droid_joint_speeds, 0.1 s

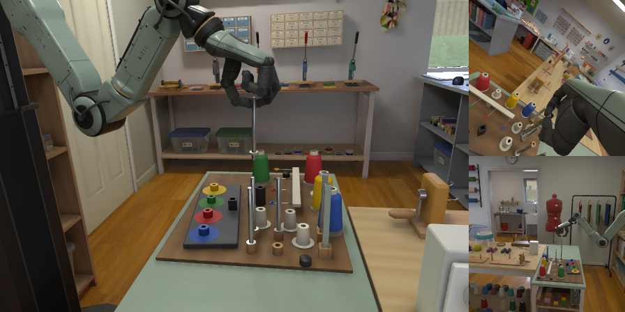R joints 7 25 114 10 -98 -10, 673 -18 1154, 8 1 -100, 99 13 9, 0, tips 21 43 129, 26 66 132, 8 54 76, -14 52 68. Torso joints 775. Camera 846 -699 1282, -30 90 -31, 95 30 -4

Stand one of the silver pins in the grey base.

[-0.28, -0.48, 0.41, -0.12, 0.09, 0.09, 1.00, 0.000, 0.000, 0.000, 0.000, 0.000, 0.000, 0.000, 0.000, 0.000, 0.000, 0.000, 0.000, 0.000]
